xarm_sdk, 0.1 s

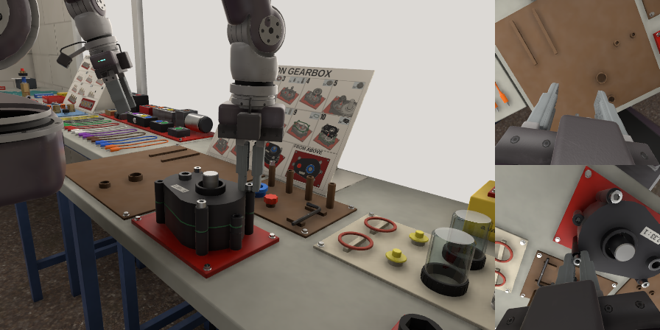R 375 -236 978, 0 1 -100, -63 78 1, 12. L 375 193 1047, 24 -17 -95, -59 -80 -1, 57. Base. Camera 13 -607 1168, 66 69 -30, 73 -69 3
right.set_servo_cartesian([375.1, -236.1, 977.6, 179.5, 0.2, -141.3])
right.set_gripper_position(105)
left.set_servo_cartesian([374.8, 192.6, 1046.7, -179.7, -17.5, -36.5])
left.set_gripper_position(513)
base.move(0.0, 0.0, 0.0)

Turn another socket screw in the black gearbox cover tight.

right.set_servo_cartesian([374.8, -237.8, 976.9, 179.8, -0.4, -169.2])
right.set_gripper_position(0)
left.set_servo_cartesian([374.7, 192.3, 1046.8, -179.6, -17.5, -36.5])
base.move(0.1, 0.1, 0.0)
